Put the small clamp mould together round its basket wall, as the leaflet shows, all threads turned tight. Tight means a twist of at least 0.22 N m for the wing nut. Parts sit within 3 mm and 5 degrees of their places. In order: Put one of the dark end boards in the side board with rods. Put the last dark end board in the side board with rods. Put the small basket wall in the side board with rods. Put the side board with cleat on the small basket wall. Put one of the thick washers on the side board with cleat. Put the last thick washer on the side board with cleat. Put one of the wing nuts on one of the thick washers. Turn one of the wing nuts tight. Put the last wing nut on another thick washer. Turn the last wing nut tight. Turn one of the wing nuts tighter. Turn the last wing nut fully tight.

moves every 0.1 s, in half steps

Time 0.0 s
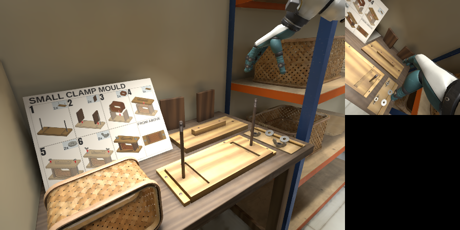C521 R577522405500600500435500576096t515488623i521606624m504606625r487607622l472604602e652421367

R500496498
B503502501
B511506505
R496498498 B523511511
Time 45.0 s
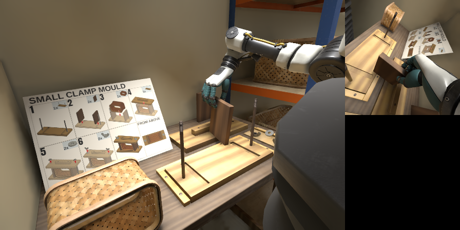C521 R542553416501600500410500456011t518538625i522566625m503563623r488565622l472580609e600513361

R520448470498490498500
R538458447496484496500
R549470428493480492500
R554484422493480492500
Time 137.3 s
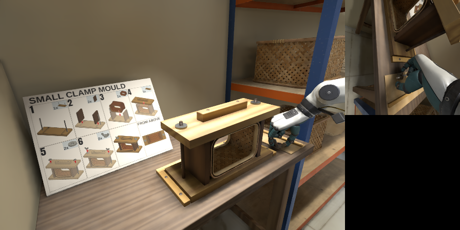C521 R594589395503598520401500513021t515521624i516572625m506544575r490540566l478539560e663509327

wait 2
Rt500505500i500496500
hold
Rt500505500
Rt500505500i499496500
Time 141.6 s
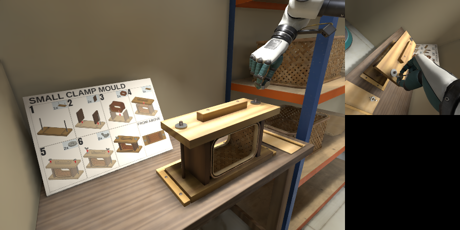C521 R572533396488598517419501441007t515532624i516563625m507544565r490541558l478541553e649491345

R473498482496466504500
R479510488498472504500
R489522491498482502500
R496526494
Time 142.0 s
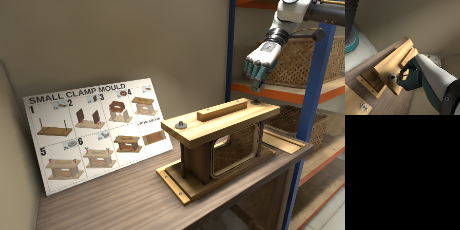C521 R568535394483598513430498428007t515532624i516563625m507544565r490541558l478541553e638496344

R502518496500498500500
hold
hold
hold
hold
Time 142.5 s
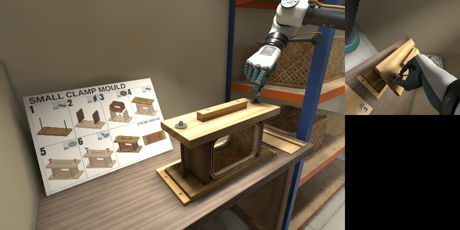C521 R568537394483598513430498428007t515532624i516563625m507544565r490541558l478541553e638497344

R500496498
R500498498
R500504496502498498500
R502510496506498498500
R502514496
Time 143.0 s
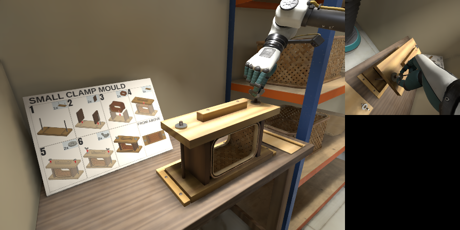C521 R568538394484598514431499428007t515532624i516563625m507544565r490541558l478541553e637498344

R500514496
R500512498
R500510498500502500500
R500504498500508500500
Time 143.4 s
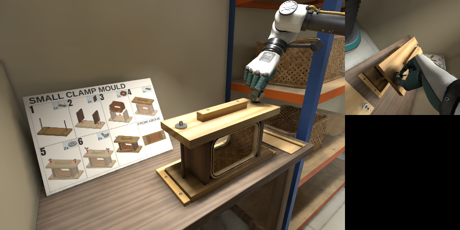C521 R568542394484598515431500428007t516532624i516563625m507544565r490541558l478541553e637499343

R500500496500518500500t499505498
R500498496500530500500t499506498i501493498r499501500
R500498496500538500500t499505498i501494498r499501499
R498496496500544500500t500505499
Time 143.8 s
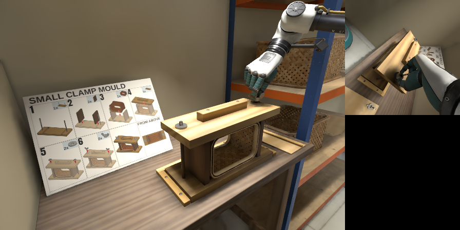C521 R568542393488598518418500443007t513531624i516563625m507544565r490542558l478541553e643498342

R498496496502544500500t501507498i500493498m500501500l500501500
R498498498502544502500t502506499i500495499m500501499l500501499
R498498498502544502500t503506499l501500500
R500498496500544500500t503506499
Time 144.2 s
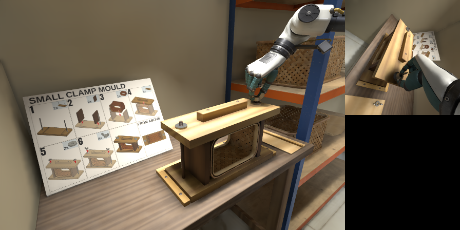C521 R568542394492597521406500465007t513531624i516563625m507545564r490542557l478541552e653496341

R500496496500542500500t503507498i501494498
R498496496500536500500t503505499i501494499m500500501
R498496496500528500500t503506498i501493498
R498496496500518500500t502505499i500494498
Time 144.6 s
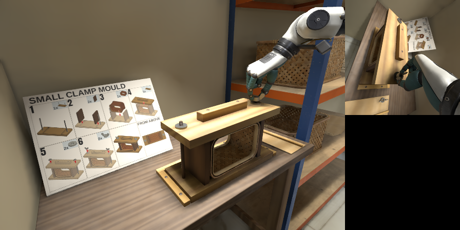C521 R568542393498597522400500490007t514532624i516563625m507545565r490542557l479541552e657495340

Rt502506499
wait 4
R500498496
hold
hold
R500498500492500499500t501503499i500497499
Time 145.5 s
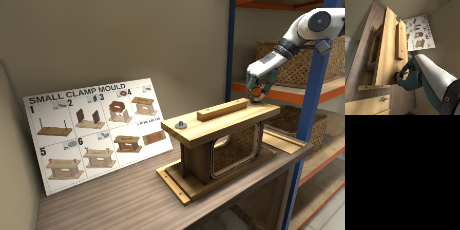C521 R568542393498597522400500492007t514532624i515563625m507545565r490542557l479541552e657495340

R500496502484500499500t501500500i500499500
R502492504472500498500t500497500i500502500
R504488504466500499500t500496500i500504500
R508482503472500498500t500488500i500511500m500500502r500500502l500500502
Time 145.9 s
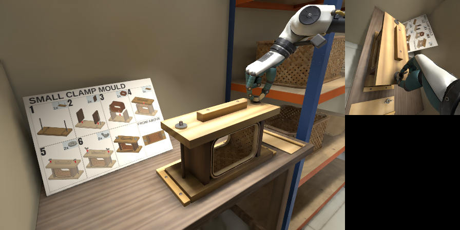C521 R568541394499600507400500492011t514529624i515566625m507545565r490542557l479541552e652497341

R512480501484500499500t501481500i500521500m500498504r500500503l500500503
R516482499i500516500m500500506r500500504l500499503
R516486499i500507500m499500506r500498505l500500503
R510490503m499500505l500500502
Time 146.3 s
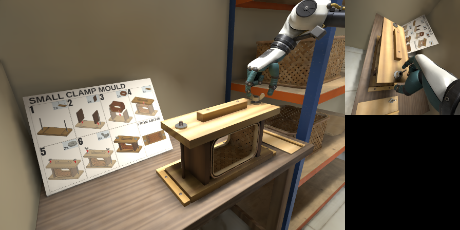C521 R571539394500600500400500492038t515512624i515584625m507544571r490542562l478540556e652493343

R505494512r500498504l500500502
R507496519r500500502
R514498525
R528498524l501500501
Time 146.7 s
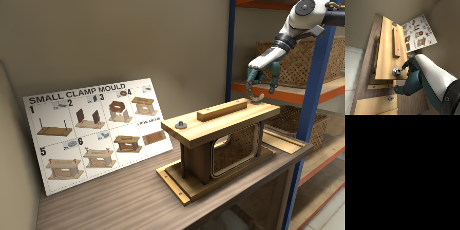C521 R572538397500600500400500492038t515510624i516584625m506544574r490540566l478540558e651493343

R537498517
R550496498i499498500
R552496476l500499501
R535496453i499495500
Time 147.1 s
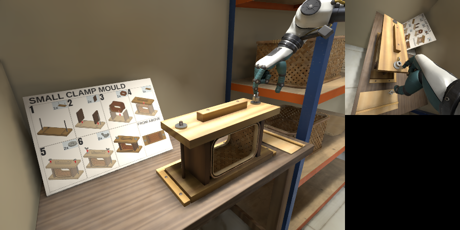C521 R579539399499600500400499492040t515510624i515586625m506544574r490540566l479540558e659483345

R509496437
R477498440i501495500
R454498453i502496500
R443500484
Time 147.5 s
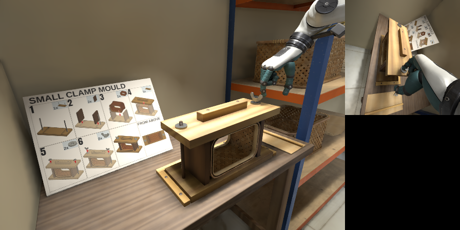C521 R580539390500600500400500493036t515510624i514580625m506544574r490540566l478539559e664471346

R443498518500500500500i501502501
R459500541i500504501
R482500555i500506500
R516500551i499506500
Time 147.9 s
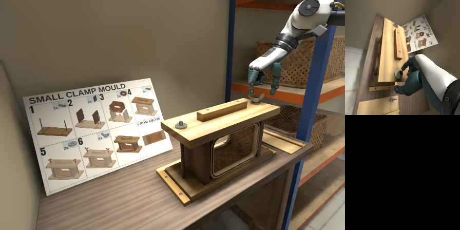C521 R571539395500600500400500492036t515511624i516580626m506544574r490540566l478539559e652493343

R543498539i499505500
R559498510
R557496482
R541496457i499496500
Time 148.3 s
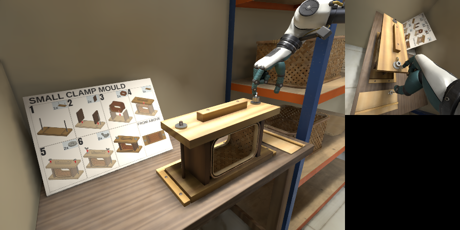C521 R579539399500600500400500492041t515511624i515588626m506544574r490540566l478539559e658485344

R514496441i500494500
R487498437i500493500
R464498451i501495500
R450498470i502497500
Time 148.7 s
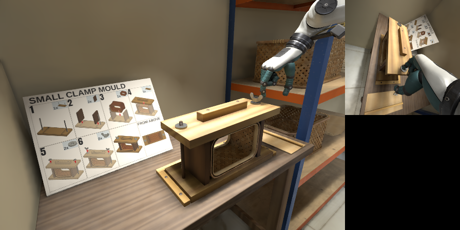C521 R580539390500600501400500493037t515510624i514580625m506544574r490540566l478539559e664469346

R446498502i502500500
R450498528i501503500
R470498548i500505500
R496500556i499506500
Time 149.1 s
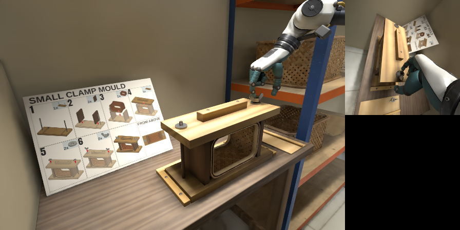C521 R571539393500600500400500492036t515511624i516578625m506544574r490540566l478539559e653493343

R530498546i499506500
R552498528i499504500
R560496498i499501500
R552496472i499498500
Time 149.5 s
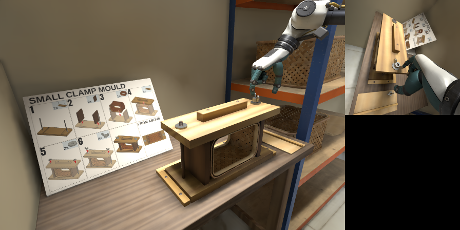C521 R578539400500600500400500492041t515510624i515588625m506544574r490540566l478539559e655488344

R530496450i499495500
R501496438i500493500
R475498440i501493500
R457500457
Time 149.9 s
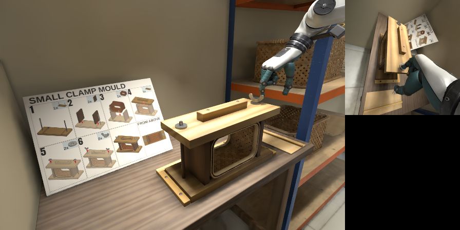C521 R581539391500600501400500493038t515510624i513582625m506544574r490540566l478539559e664468346

R448500480i502498500
R449498512
R457498537i501503501
R478498552i500505501
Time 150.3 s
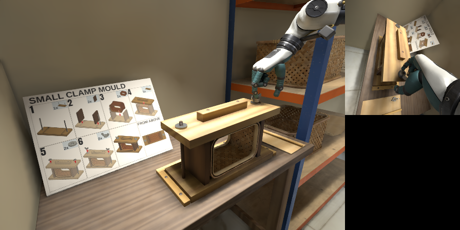C521 R572539392500600500400500493035t515510624i516577625m506544574r490540566l478539559e656491343

R506498554i499507501
R539498539
R557498518i498502499
R559498488
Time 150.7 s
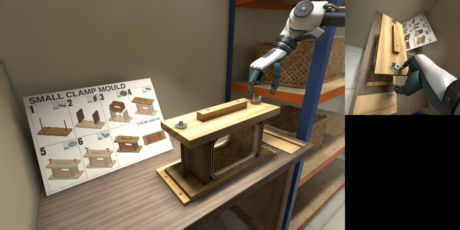C521 R576540400500600500400500492040t515511624i515587626m506544574r490540566l478539559e653490344

R545496464
R522496446i500495500
R493496438i501494500
R470498442i501494501
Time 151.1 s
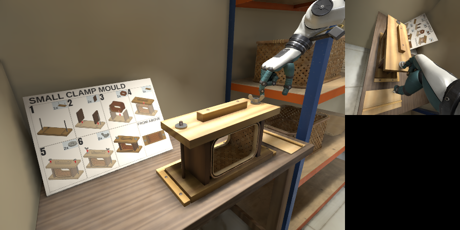C521 R582540393500600501400500493039t515510624i513584625m506544574r490540566l478539559e664471346

R453498463i502496501
R451498488
R456498507i501502500
R469498516i500504500
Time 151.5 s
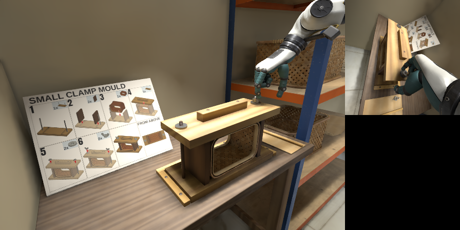C521 R574540390500600500400500493035t515510624i516577626m506544574r490540566l478539559e660486343

R481498517i500506500
R489492513i499507500
R490478507i499506500
R486470503i499505500
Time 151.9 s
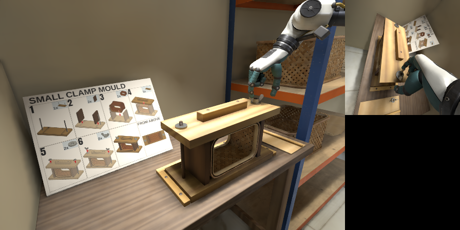C521 R571539392500600500400500492038t515511624i516582626m506544574r490540566l478539559e654492343

R478474506i499504500
R478486504i500500499
R484494501i500498500
hold
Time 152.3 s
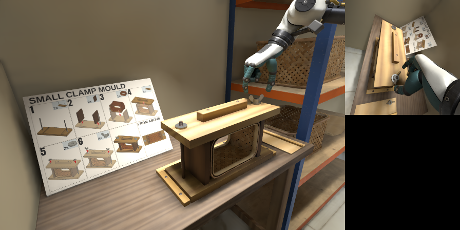C521 R568536393500600500400500492039t515510624i515584625m506544574r490540566l478539559e649495343

hold
R500496498i500499500
hold
hold
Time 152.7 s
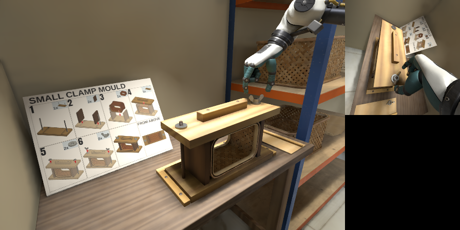C521 R568536394500600500400500492038t515510624i515583626m506544574r490540566l478539559e649495343

R509492517504504500500t500504500i500496500
R521492539510508499500t500501500i500499500l501500500
R535506562516514497500t500506500i500494500m500500499r500500499
R543528569520516497500t500504500m500500501r500500501
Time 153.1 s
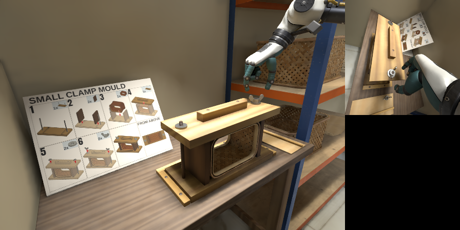C521 R571536400501600505400501497034t515513624i515580626m506544574r490540566l479539559e650494343

R549554571522518496500t500504500i500495500
R549572565524516496500t500504500i500495500r500500501
R544590553524516496500t500504500i500495500
R533598542522514496500t500504500
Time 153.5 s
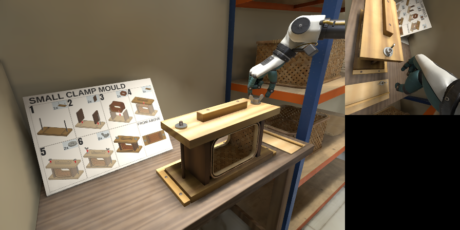C521 R580548414504598519400503508025t515518624i515574626m506543574r490540566l479539559e650497341

R520608525522512498500t500501500
R507612512520508500500t501507499i501492499m500500498r500500498l500500499
R498606500516506501500t500502500i500497500m501500500r500500499l500500501
R496592496512504501500i499501500
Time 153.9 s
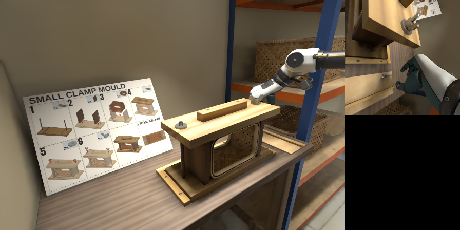C521 R583567418506595529401502514019t515523624i516569625m506543573r490540566l479539559e645508335

R496566494508502501500i499504500m500500501r500500501l500500501
R498544496
R498520496
R500506496502500500500
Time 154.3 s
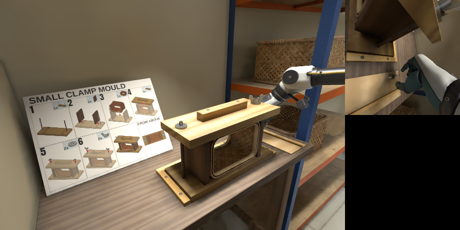C521 R582580418506594533401500516021t515522624i515572625m506543574r490540566l478539560e640513332

hold
hold
hold
hold
R500512498
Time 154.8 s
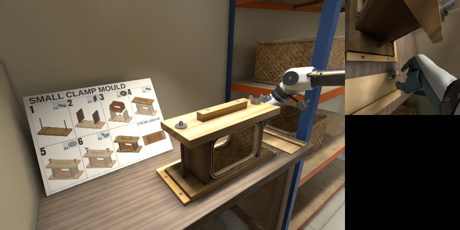C521 R582580418506594534401500516021t515522624i515572625m506543574r490540566l478539560e640513332

R498528498
R498538496
R498532496
R500526496
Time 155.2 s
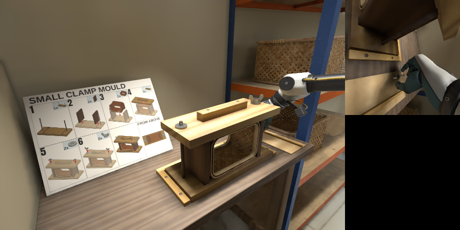C521 R582586418506594534401500515021t515522624i515572625m506543574r490540566l478539560e636514331

R502518498
R500508496
R500500496
hold
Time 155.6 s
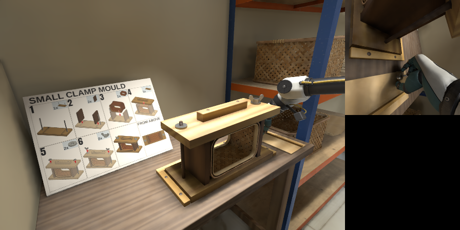C521 R582589418506594534401500515021t514522624i515572625m506543574r490540566l478539560e633515331

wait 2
Rt501505500i500496500
hold
Rt501505500i500496500
Rt500505500i500496500
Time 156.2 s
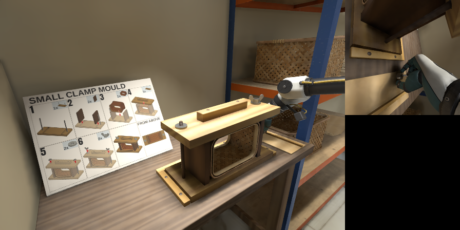C521 R582589418506594534401501516015t515526624i515568625m506543574r490540566l478539560e633515331

Ri500496500
Rt500505500i500496500
Rt500504500i500495500
Rt500505500i500494500
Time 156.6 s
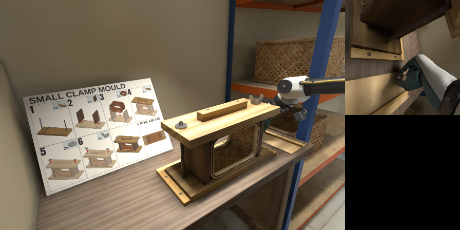C521 R582589418506594534401500515009t514531625i515566626m506543574r490540566l478539560e633515331

Rt501505500i501494500
R502498498t500501499i500497499
Rt501506498i501492497m500500499r500500499l501500499
Rt501511496i502486495m500500497r500500497l501500497
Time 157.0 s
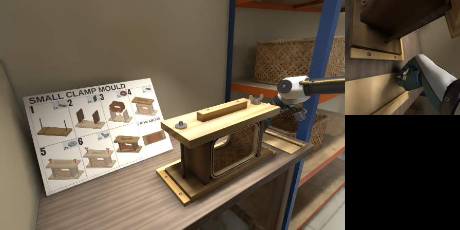C521 R581589418505594534401500515007t515533624i515565626m506543574r490540566l479539559e633515331

Rt502514496i503483495
Rt501512496m500500497r500500497l501500497
R504496498m500500497r500500497l501500497
R504490496m500500497
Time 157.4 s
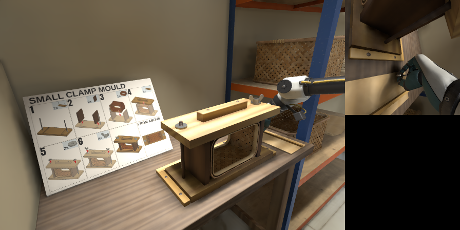C521 R581589418505594534401500515005t516534623i516564626m506544570r490540562l479539556e633515331

R504484496m500500497r500500497l500500498
R500472496m500500497r500501497l500500498
R498462496
R498462496m500500497r500501497l500501498
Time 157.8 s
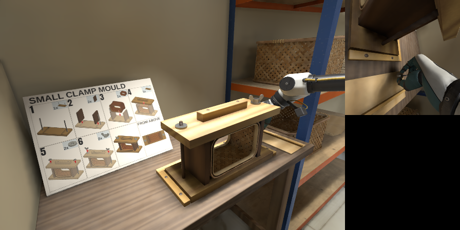C521 R582585418506594534401500516005t515533624i516563626m506544566r490541559l479539553e636514331

R500468498
hold
R500490498m500501498r500501499l500501499
hold
hold
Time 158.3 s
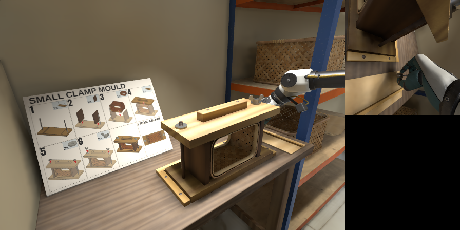C521 R582582418506594534401500516006t515533624i516563626m506545563r490542556l478541551e639514332

R500470500r499501499l500501499
R496440504498496500500
R491404513498490500500
R481386517496486502500
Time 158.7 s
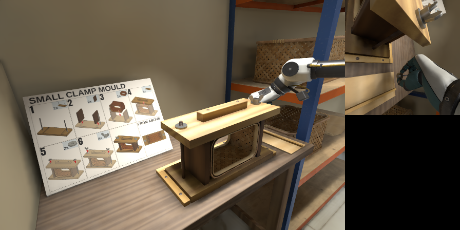C521 R581571420504594533401500512006t515533624i516563626m507545563r490542556l478542551e642510334

R467374515498482502500
R454376503498480502500
R441386484498478502500
R431398469498478500500
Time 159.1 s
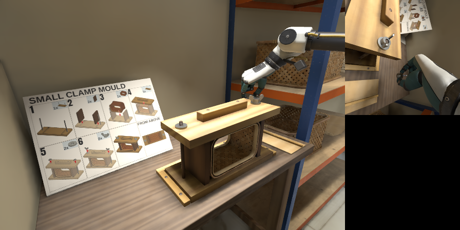C521 R572549420499595532400499499006t515533624i516563626m507545563r490543556l478542551e641503340

R420412450498476500500
R413424436498474500500
R410440427498474502500
R408452421500474502500
